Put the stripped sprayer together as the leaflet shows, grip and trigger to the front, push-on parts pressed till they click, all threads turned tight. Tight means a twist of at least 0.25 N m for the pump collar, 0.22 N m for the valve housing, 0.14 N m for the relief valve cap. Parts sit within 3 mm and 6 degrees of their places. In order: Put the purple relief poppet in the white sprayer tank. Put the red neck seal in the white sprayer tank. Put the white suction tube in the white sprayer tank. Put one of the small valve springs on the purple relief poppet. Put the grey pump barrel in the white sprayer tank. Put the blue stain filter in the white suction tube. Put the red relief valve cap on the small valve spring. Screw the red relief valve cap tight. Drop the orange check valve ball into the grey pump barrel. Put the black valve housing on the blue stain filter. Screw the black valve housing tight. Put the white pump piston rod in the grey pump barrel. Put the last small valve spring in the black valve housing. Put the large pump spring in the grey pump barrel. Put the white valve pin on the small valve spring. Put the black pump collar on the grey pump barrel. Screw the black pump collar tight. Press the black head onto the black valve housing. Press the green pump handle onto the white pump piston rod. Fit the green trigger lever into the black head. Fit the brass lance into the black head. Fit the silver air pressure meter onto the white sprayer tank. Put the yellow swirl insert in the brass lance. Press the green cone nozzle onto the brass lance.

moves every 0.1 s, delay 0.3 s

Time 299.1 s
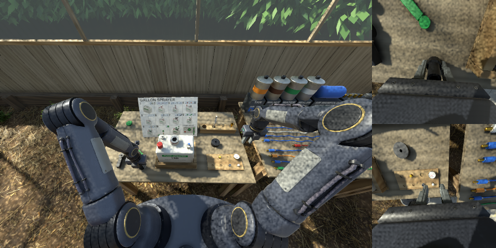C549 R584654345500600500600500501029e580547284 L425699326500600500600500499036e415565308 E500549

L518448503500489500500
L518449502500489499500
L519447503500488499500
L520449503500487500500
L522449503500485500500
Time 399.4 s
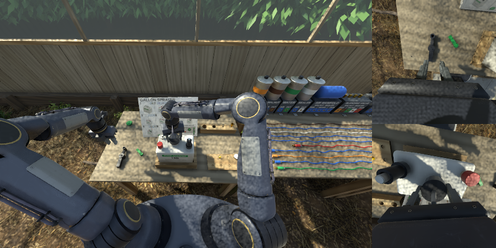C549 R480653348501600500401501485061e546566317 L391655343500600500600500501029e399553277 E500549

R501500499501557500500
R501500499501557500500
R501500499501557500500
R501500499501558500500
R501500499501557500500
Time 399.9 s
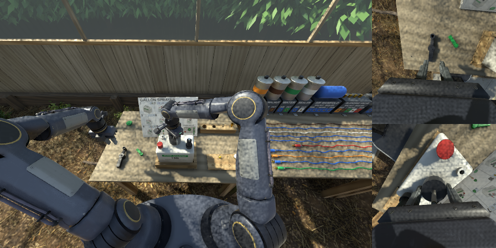C549 R480653348500600500436500577061e540560312 L391655343500600500600500501029e399553277 E500549

R501500499501557500500
R501500499501557500500
R501500499500557499500
R501500499500557499500
R501500499501556499500
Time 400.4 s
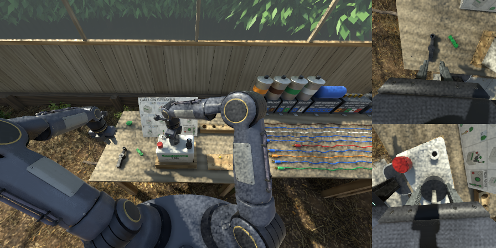C549 R480654348500600500535500594061e534556307 L391655343500600500600500501029e399553277 E500549

R501500499500556499500
R501500499500556499500
R501500499500557499500
R501500499500557499500
R500500499500557499500
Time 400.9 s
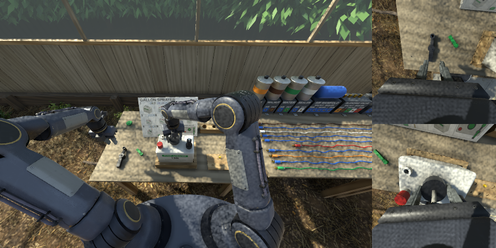C549 R480654348500600500598500517061e526553301 L391655343500600500600500501029e399553277 E500549

R500500499500557499500
R500500499500557500500
R500500499500557500500
R500500499500552500500
R500500499500534500500
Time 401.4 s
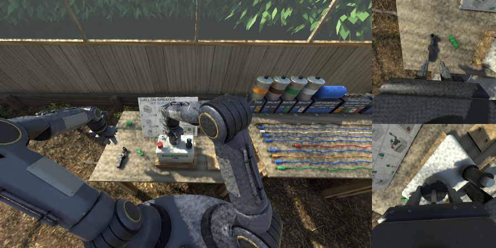C549 R480654348500600500565500424061e517552294 L391655343500600500600500501029e398553277 E500549

R500500499500513500500
hold
hold
R500499499500499500511
hold
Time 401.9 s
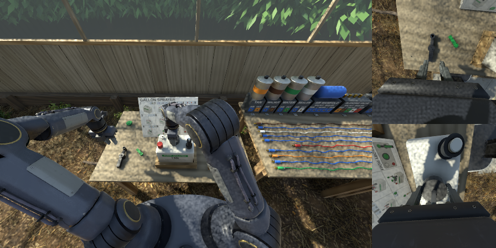C549 R480654349500600501497501400061e510552290 L391655343500600500600500501029e399553278 E500549

hold
hold
R501500499499487500500
R502500499499465500500
R502499499500450500500
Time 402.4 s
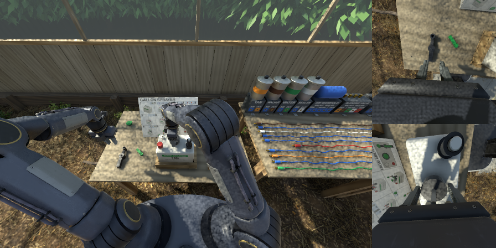C549 R480654348500600501498501400072e510552290 L391655343500600500600500501029e399553277 E500549

R502499499500443500500
R501499499500444500500
R501499499500443500500
R501499499500443500500
R501500499500444500500
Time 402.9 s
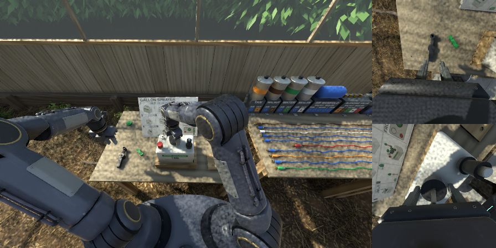C549 R480654348500600500566500425072e516552294 L391655343500600500600500501029e399553277 E500549

R501500499500442501500
R501499499500443500500
R501499499500443500500
R501499499500443500500
R501500499500443500500
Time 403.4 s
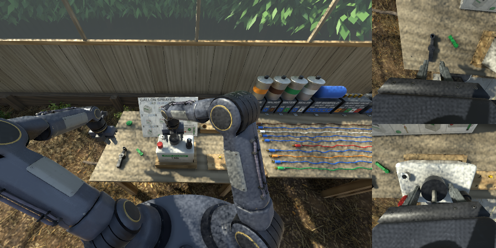C549 R480654348500600500598500519072e525553300 L391655343500600500600500501029e399553277 E500549

R501499499500443500500
R501499499500442500500
R501499499500444500500
R501500499500443500500
R501500499500443500500
